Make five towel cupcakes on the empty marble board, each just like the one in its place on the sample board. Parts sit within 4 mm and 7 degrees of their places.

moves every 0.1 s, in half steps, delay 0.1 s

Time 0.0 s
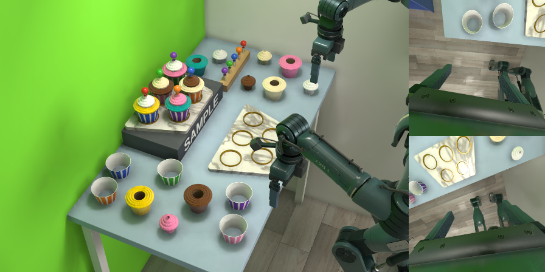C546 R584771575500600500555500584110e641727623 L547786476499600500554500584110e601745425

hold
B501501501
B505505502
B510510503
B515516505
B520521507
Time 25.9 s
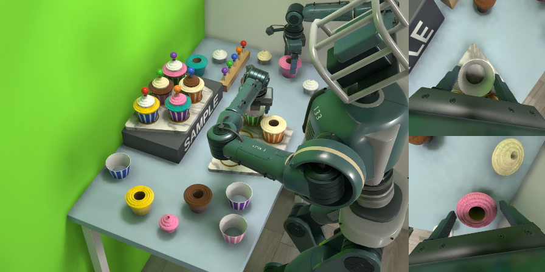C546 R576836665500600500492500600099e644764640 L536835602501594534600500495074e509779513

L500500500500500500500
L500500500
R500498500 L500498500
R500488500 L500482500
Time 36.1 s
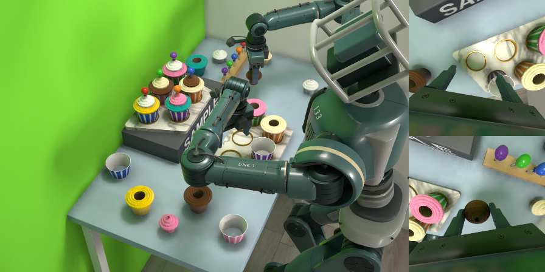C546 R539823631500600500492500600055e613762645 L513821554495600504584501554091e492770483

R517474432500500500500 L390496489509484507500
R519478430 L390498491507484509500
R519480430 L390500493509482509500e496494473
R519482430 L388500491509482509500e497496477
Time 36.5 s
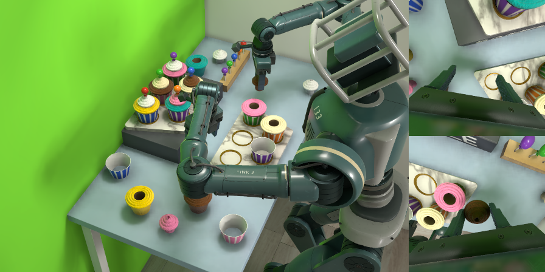C546 R543818616500600500492500600055e613761645 L489820552489599510576502565091e490770473

R519486428 L388500489509482509500e498500484
R520488426 L388504491509482509500e500502490
R519490428 L388506491509484507500e498498498
R517490428e462490494 L390504491509484507500
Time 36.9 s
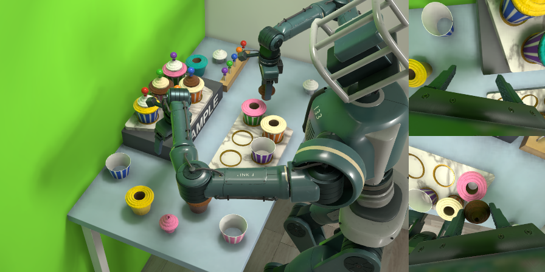C546 R548815600500600500492500600055e608759645 L464820550481597514567502574091e490769469

R517492430e460484494 L390504491509486509500
R519496432 L390508491507486507500
R515502444 L396514490505488507500
R511506457 L404512493505490507500
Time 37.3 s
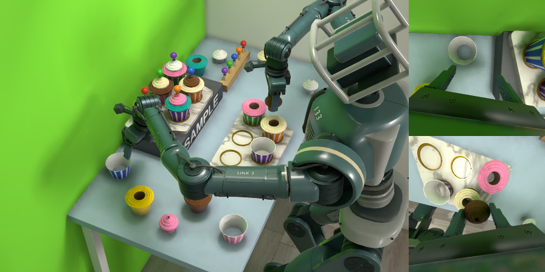C546 R552813585500600500492500600055e600757643 L440822547475595517558500581091e490770472

R507510471 L424514494503494505500
R504512486 L450516498502496502500
R501510496 L475516502502498502500
R500508500 L494514501
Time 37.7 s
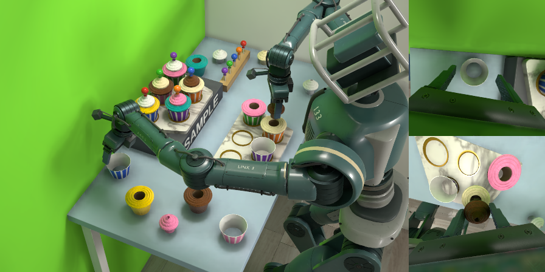C546 R553815579501600500492500600055e594757642 L425825546472594518554500584091e492771481

L500508500
R500502500
hold
L500500500
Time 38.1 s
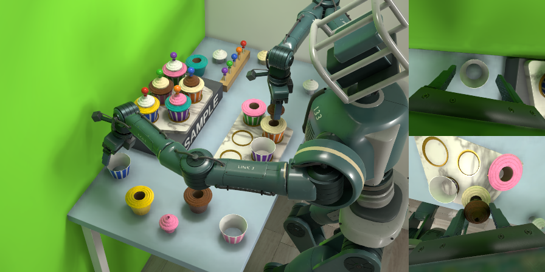C546 R553816579500600500492500600055e594758642 L425826546471594518554500584091e492772482

R500502500 L500502500
R498510498 L498508500
R497522495 L498518500
R498530498 L498530500
R498534500 L500540500
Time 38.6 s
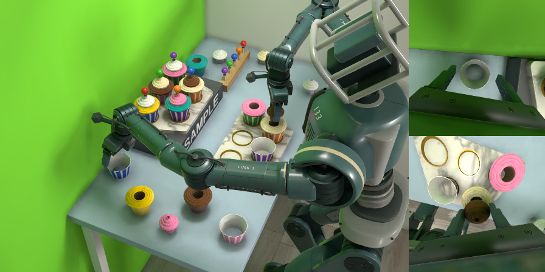C546 R553819579501600500492500600055e593759642 L424828546471594518554500584091e492773482

R500534500 L500540500
R500532500 L500534500
R500524500 L500526500
R500516500 L500518500
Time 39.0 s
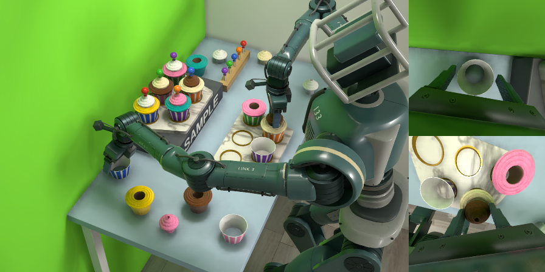C546 R553826579501600500492500600055e593763642 L424836546471594518554500584091e494777484

hold
hold
hold
R500502500502500500540 L500500500500500500497
